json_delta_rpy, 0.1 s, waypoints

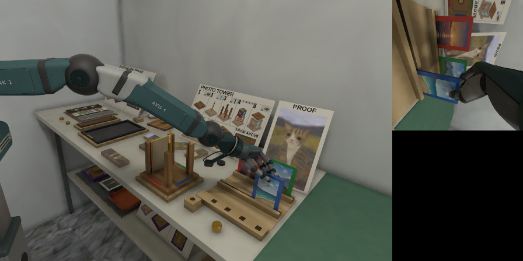R -145 -824 119, -64 -44 -63, 54 -84 4, 1, tips 15 37 125, 21 53 126, 5 53 126. Base. Camera -663 -371 535, 86 -34 -39, -35 -94 5

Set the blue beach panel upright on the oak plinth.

{"arm": {"position": {"x": -0.1, "y": -0.1, "z": 0.5}, "rotation": {"roll": -0.2, "pitch": 0.8, "yaw": -0.1}, "grip": 0.00, "thumb": {"thumb_x": 2.0, "thumb_y": 17.8, "thumb_z": -6.1}, "index": {"index_x": -1.0, "index_y": -7.4, "index_z": -3.8}, "middle": {"middle_x": 0.0, "middle_y": -6.6, "middle_z": -3.1}}, "base": {"forward": -0.1, "left": 0.0, "turn_left": 0.0}}
